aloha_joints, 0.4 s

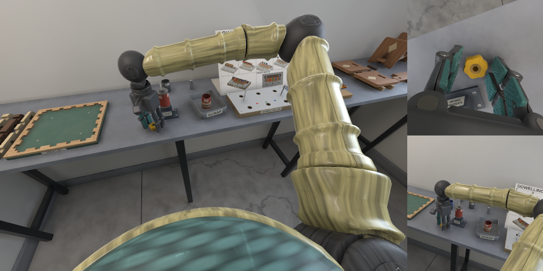R joints 111 25 79 111 107 82 -62, 617 61 31, 0 0 -100, 56 83 0, 50. Torso joints 466. Camera 127 -21 453, 65 -17 -74, -26 -97 0
[1.937, 0.433, 1.381, 1.942, 1.874, 1.428, -1.089, 0.44, 0.466]

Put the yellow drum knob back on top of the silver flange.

[1.934, 0.432, 1.378, 1.943, 1.870, 1.424, -1.087, 0.28, 0.466]
